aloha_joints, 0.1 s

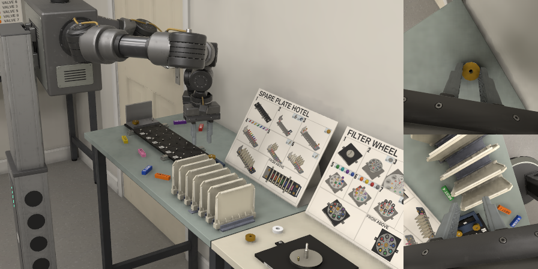R joints 102 62 -116 126 -74 -4 69, 395 -392 193, 0 0 -100, -99 12 0, 39. L joints 74 10 -110 44 -63 -16 0, 664 270 18, 21 27 -94, 80 -60 0, 27. Torso joints 878. Base. Camera -341 -2093 947, 37 85 -37, 92 -40 0
[1.283, 0.182, -1.919, 0.760, -1.091, -0.271, -0.003, 0.24, 1.785, 1.081, -2.023, 2.196, -1.295, -0.069, 1.207, 0.36, 0.878, 0.000, 0.000, 0.000]

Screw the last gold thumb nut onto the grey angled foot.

[1.345, 0.265, -1.922, 1.007, -1.159, -0.321, 0.144, 0.00, 1.788, 1.081, -2.022, 2.201, -1.297, -0.069, 1.211, 0.36, 0.877, 0.000, 0.000, 0.000]
